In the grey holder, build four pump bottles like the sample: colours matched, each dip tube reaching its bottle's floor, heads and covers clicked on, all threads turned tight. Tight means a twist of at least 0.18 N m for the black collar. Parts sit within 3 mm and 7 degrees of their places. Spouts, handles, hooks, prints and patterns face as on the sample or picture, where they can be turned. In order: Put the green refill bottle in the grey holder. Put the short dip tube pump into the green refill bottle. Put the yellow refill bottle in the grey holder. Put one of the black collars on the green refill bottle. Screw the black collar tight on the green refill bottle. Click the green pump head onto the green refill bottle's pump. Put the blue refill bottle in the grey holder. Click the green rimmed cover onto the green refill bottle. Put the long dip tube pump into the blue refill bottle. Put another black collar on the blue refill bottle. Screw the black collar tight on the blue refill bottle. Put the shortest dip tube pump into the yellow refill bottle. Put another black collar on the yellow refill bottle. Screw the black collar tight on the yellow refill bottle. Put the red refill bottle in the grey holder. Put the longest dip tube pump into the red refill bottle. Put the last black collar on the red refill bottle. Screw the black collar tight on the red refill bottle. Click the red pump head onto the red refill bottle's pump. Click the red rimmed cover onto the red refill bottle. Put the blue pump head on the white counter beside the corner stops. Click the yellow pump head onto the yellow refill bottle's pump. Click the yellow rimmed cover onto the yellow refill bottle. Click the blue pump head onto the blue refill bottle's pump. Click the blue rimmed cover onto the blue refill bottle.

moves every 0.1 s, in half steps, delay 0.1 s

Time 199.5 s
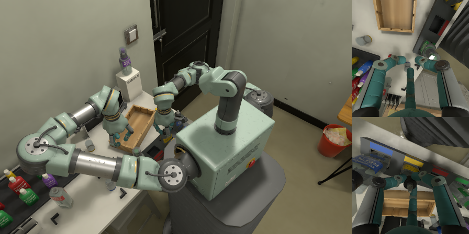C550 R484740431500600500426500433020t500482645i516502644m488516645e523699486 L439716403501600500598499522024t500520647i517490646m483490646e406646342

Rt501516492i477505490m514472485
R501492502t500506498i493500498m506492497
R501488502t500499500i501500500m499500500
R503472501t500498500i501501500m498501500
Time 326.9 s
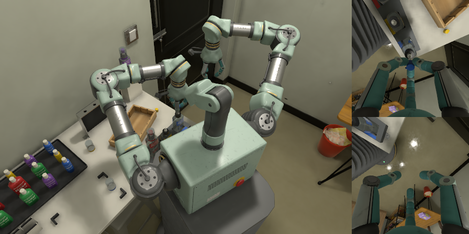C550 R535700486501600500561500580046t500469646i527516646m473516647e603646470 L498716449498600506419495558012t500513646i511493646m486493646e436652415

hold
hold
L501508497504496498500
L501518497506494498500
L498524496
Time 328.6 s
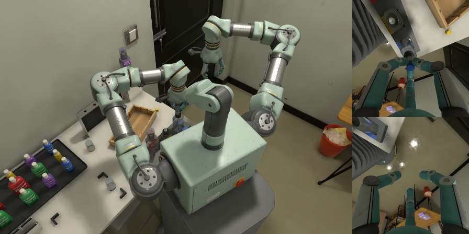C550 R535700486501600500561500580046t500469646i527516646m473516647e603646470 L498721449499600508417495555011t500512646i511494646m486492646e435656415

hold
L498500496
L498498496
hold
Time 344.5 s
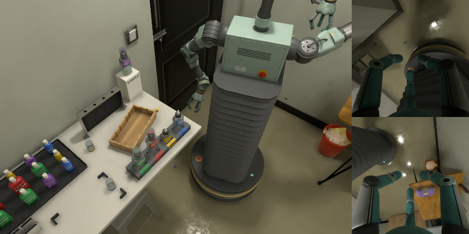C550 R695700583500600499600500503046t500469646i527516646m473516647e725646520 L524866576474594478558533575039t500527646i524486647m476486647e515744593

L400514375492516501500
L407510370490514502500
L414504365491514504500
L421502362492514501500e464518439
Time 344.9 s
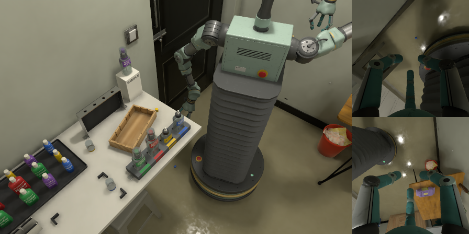C550 R695700583500600499600500503046t500469646i527516646m473516647e725646520 L508868557471593476564537568039t500527646i524486647m476486647e505747583

L431498364494512500500e468518439
L440496376494510500500
L453496398494508500500
L465496421496506502500
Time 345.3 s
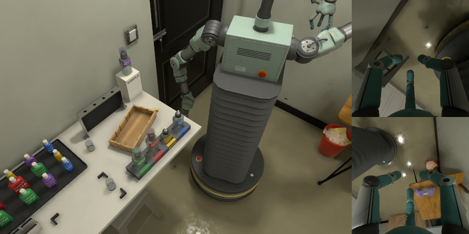C550 R695700583500600499600500503046t500469646i527516646m473516647e725646520 L494869530469591474569541560039t500527646i524486647m476486647e499751572

L481498454498504501500
L491498478
hold
hold
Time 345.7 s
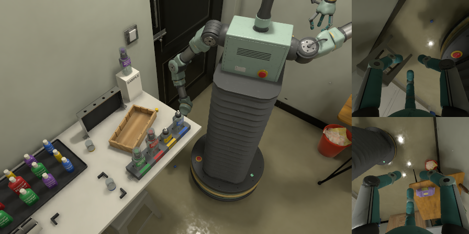C550 R695700583500600499600500503046t500469646i527516646m473516647e725646520 L491868522468591473570542558039t500527646i524486647m476486647e497752566

hold
L500498500
hold
L502498499
L503500501
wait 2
L499498498
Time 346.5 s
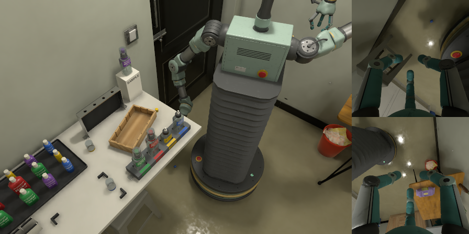C550 R695700583500600499600500503046t500469646i527516646m473516647e725646520 L491868523468591473570542558039t500527646i524486647m476486647e497752567

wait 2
L499500498
R499504498e499506503 L499504498e502506504
R499510498e499514503 L500512500e502514504
R498520496e499524503 L500520500e502522506
R498526496e499530503 L502528499e502530504
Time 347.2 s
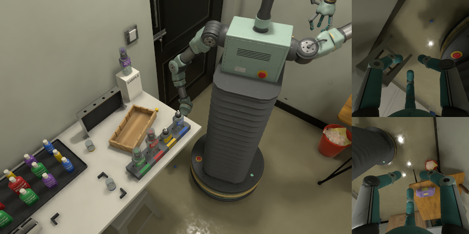C550 R695702583500600499600500503046t500469646i527516646m473516647e725647520 L491870523468591473570542558039t500527646i524486647m476486647e497753567

R499536498e499538503 L499536498e501538502
R499542498e499546503 L500544500e501546502
R499550498e499552503 L499550498e500550500
R499554498e500556504 L500556500e504556498
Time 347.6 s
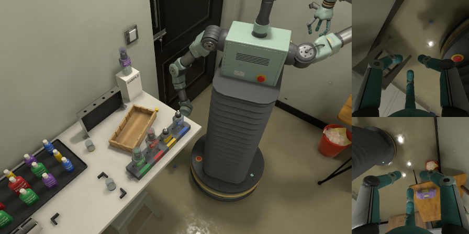C550 R695709583500600499600500503046t500469646i527516646m473516647e725653520 L491877523468591473570542558039t500527646i524486647m476486647e498759567

R499560498e502556504 L499560498e507558495
R499556498e502556504 L499558498e506556498
R499550498e499552503 L499552498e502552499
R499548498e499552503 L500550500e500550500
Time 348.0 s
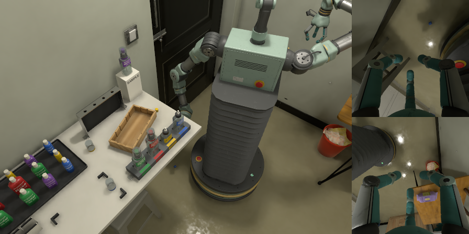C550 R695718583500600499600500503046t500469646i527516646m473516647e726663520 L491886523468591473570542558039t500527646i524486647m476486647e498770566

R499544498e499548503 L500546500e499548503
R497546497e499550503 L500546500e499548503
R499548498e499550503 L500546500e499548503
R499546498e499550503 L500546500e499548503
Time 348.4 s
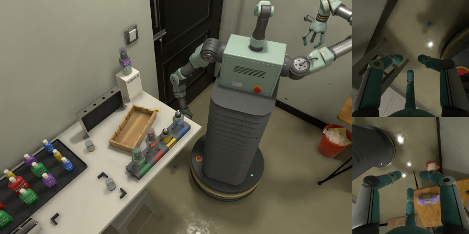C550 R695727583500600499600500503046t500469646i527516646m473516647e726672520 L491895523468591473570542558039t500527646i524486647m476486647e498778566

R499548498e499550503 L499548498e501550502
R499546498e499550503 L499548498e501550502
R498550496e499550503 L500552500e502552499
R499548498e499550503 L500550500e500550500
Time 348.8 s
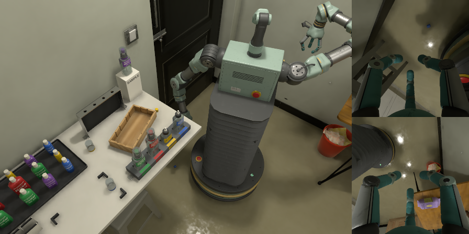C550 R695737583500600499600500503046t500469646i527516646m473516647e726681520 L491905523468591473570542558039t500527646i524486647m476486647e498787566

R499546498e499550503 L500548500e499550503
R499548498e499552503 L499548498e501550502
R499548498e499552503 L500550500e501550502
R499548498e499552503 L499550498e500550500
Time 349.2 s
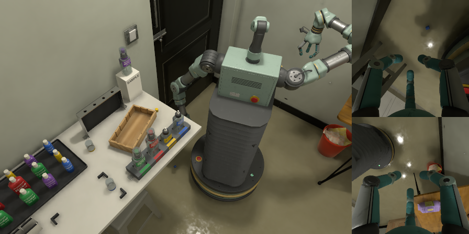C550 R695745583500600499600500503046t500469646i527516646m473516647e726690520 L491913523468591473570542558039t500527646i524486647m476486647e498796566

R499546498e499550503 L500548500e499550503
R499550498e499552503 L499550498e501552502
R497550499e499552503 L500550500e501552502
R499552498e499554503 L500554500e502554499
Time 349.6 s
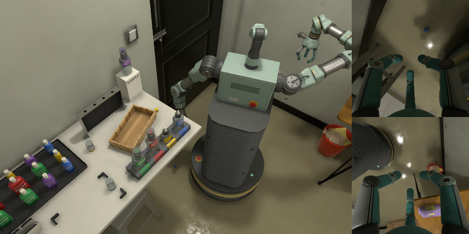C550 R695754583500600499600500503046t500469646i527516646m473516647e726699520 L491922523468591473570542558039t500527646i524486647m476486647e498805566

R499550498e499552503 L500550500e498552501
R499552498e499554503 L500552500e500552500
R499548498e499552503 L499548498e499550503
R499550498e499552503 L500550500e501552502
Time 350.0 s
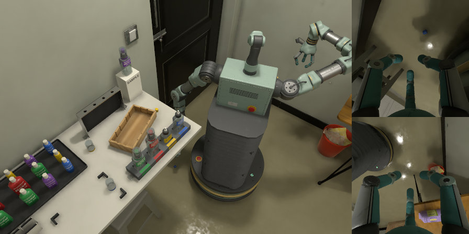C550 R695763583500600499600500503046t500469646i527516646m473516647e726708520 L491931523468591473570542558039t500527646i524486647m476486647e498815566

R499550498e499552503 L499552498e501552502
R499552498e499554503 L500554500e500554500
R499550498e499554503 L500552500e500554500
R499548498e499554503 L500550500e499552503
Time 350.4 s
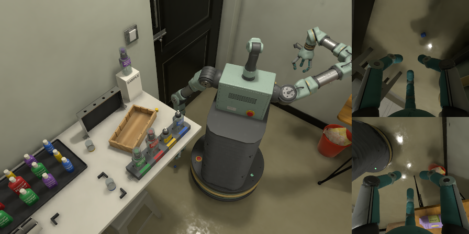C550 R695774583500600499600500503046t500469646i527516646m473516647e726718520 L491942523468591473570542558039t500527646i524486647m476486647e498824566

R499548498e499554503 L500550500e499552503
R499554498e499556503 L500554500e502554499
R499552498e499554503 L500552500e502554499
R499550498e499552503 L499550498e500550500
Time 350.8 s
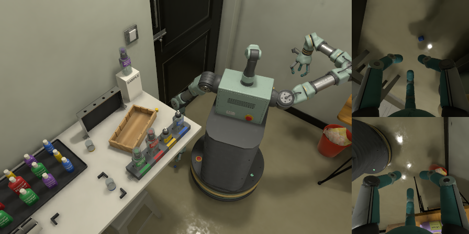C550 R695782583500600499600500503046t500469646i527516646m473516647e726727520 L491950523468591473570542558039t500527646i524486647m476486647e498833566

R499548498e499552503 L499548498e501550502
R499548498e499550503 L500548500e501550502
R499546498e499550503 L500548500e501550502
R499542498e499548503 L500544500e497546503
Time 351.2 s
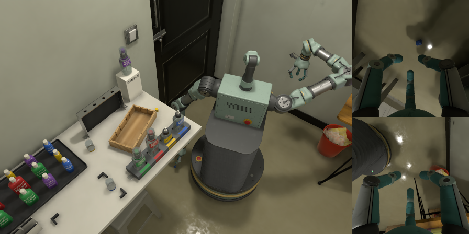C550 R695792583500600499600500503046t500469646i527516646m473516647e726736520 L491960523468591473570542558039t500527646i524486647m476486647e498842566

R499536498e496544502 L500538500e494542507
R499528498e496536502 L498530501e492534508
R499520498e498526501 L500522500e495526504
R499512498 L499512498e498514501
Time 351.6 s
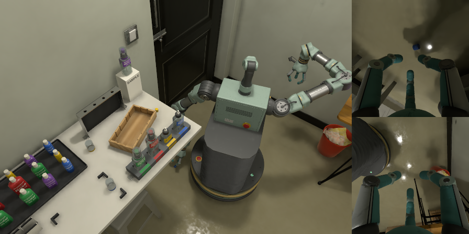C550 R695799583500600499600500503046t500469646i527516646m473516647e725744520 L491967523468591473570542558039t500527646i524486647m476486647e498850567

L500506500
hold
hold
hold
Lt500489500
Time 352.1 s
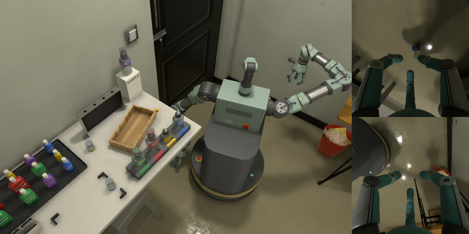C550 R695800583500600499600500503046t500469646i527516646m473516647e725746520 L491968523468591473570542558039t500527646i524486647m476486647e497852567

Lt500481497
Lt500474488
Lt500470479
Lt500473477
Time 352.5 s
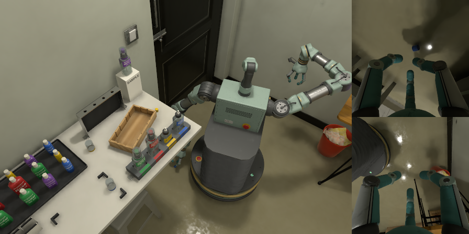C550 R695800583500600499600500503046t500469646i527516646m473516647e725746520 L491968523468591473570542558027t500509643i524486647m476486647e497852567

Lt500479481
Lt500484483
Lt500488483
Lt500493485
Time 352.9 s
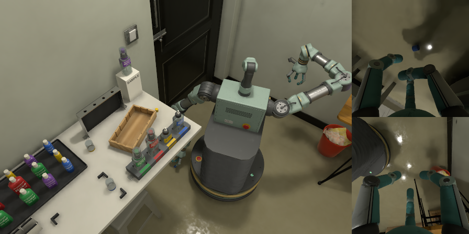C550 R695800583500600499600500503046t500469646i527516646m473516647e725746520 L491968523468591473570542558035t500479617i524486647m476486647e497852567

Lt500497492
Lt500500495
Lt500500496
Lt500500496
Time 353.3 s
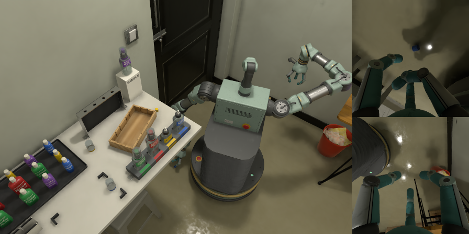C550 R695800583500600499600500503046t500469646i527516646m473516647e725746520 L491968523468591473570542558039t500472603i524486647m476486647e497852567

L500502500t500501500
L501514502500502500500t500501500
L503530503501504497500t500501499
L504544505501506497500
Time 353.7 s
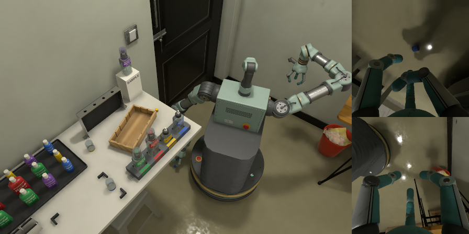C550 R695800583500600499600500503046t500469646i527516646m473516647e725746520 L491969523467591473570542558039t500473601i524486647m476486647e498852567

L502552506501508497500t500500498
L502556506
L501556502
L501548502
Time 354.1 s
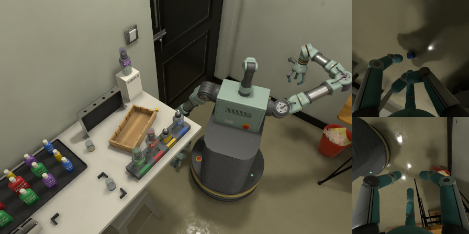C550 R695800583500600499600500503046t500469646i527516646m473516647e725746520 L491978524468591475573541555038t500473598i524486647m476486647e504858561

L502538499t500499501
L501522502
Lt500499502
Lt500499503
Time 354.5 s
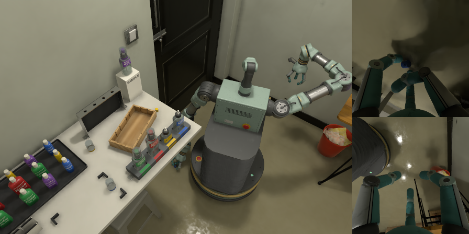C550 R695800583500600499600500503046t500469646i527516646m473516647e725746520 L492985524468591475573541555039t500473599i524486647m476486647e512863554

hold
Lt500500502
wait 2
Li497502501m503502501
hold
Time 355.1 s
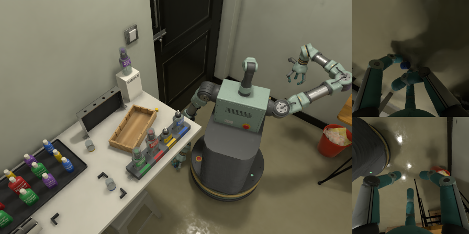C550 R695800583500600499600500503046t500469646i527516646m473516647e725746520 L492985524468591475573541555039t500472602i524486647m476486647e512863553

Li497502501m504502501
Li497502501m504502501
hold
Lm503503501
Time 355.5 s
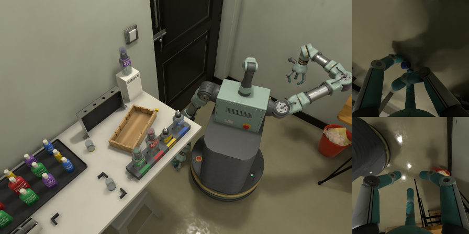C550 R695800583500600499600500503046t500469646i527516646m473516647e725746520 L491985524467591475573541555037t500472602i523487648m478487648e512863553

Li496502501m503503501
R497496499
L500502500502500499500m502502500
hold
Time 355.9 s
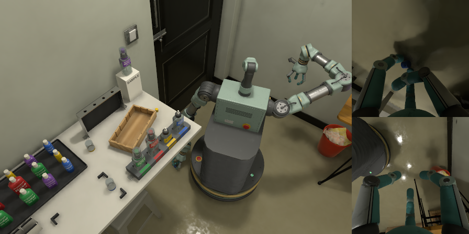C550 R695800583500600499600500503046t500469646i527516646m473516647e725746520 L492985524467591475573541555035t500472602i522488650m480488650e512863554

hold
hold
hold
L502504499i495502498m506503497
Li494503499m505503499
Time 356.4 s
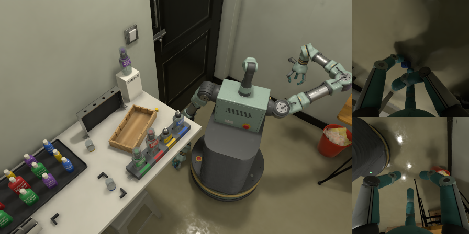C550 R695800583500600499600500503046t500469646i527516646m473516647e725746520 L491985524467591475573541555035t500472602i521488650m479488650e512863554

Lm504502500
Li497503500m500501501
Li498502500
Li499502500m499501501
Lm498500501
hold
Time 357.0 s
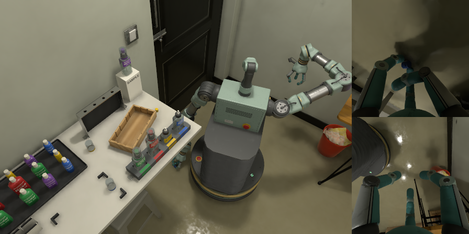C550 R695800583500600499600500503046t500469646i527516646m473516647e725746520 L491985524467591475573541555032t500472602i520488650m483489649e512863554

hold
hold
L501500497
L501498497
Lm498500501
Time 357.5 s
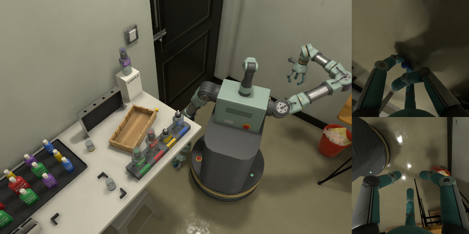C550 R695800583500600499600500503046t500469646i527516646m473516647e725746520 L491985524467591475573541555032t500472602i521488650m483489649e512863554

L502498499m501501500
hold
Lm503501499
Lm502501500
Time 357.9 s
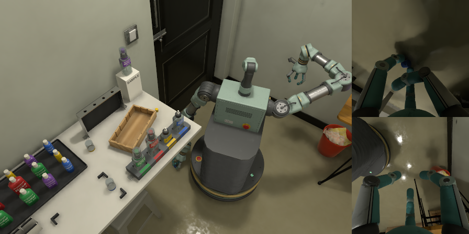C550 R695800583500600499600500503046t500469646i527516646m473516647e725746520 L492984524467591475573541555031t500472602i520489651m483490650e511862554

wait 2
Li498500498m507505497
Li492503497
Li493503498m507505497
Li495502499
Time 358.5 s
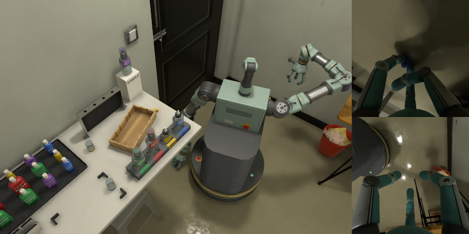C550 R695800583500600499600500503046t500469646i527516646m473516647e725746520 L492984524467591475573541555026t500472602i518490649m487493649e511862554

Li496501500
hold
hold
Li495501498m504501498
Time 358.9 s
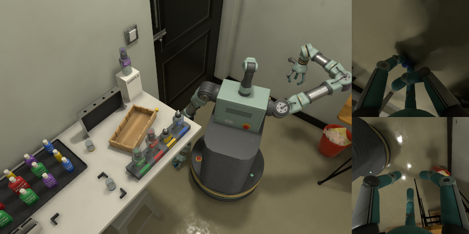C550 R695800583500600499600500503046t500469646i527516646m473516647e725746520 L492984524467591475573541555025t500472602i518491650m488494648e511862554

hold
hold
hold
L500494500
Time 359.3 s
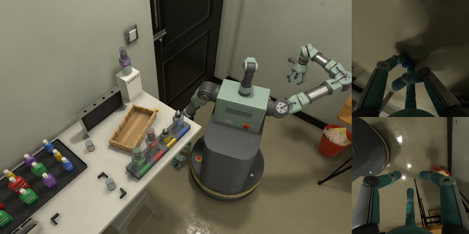C550 R695800583500600499600500503046t500469646i527516646m473516647e725746520 L492984524467591475573541555025t500472602i518491650m488495648e511862554

L500488500
L500480500
L499476498
L499472498
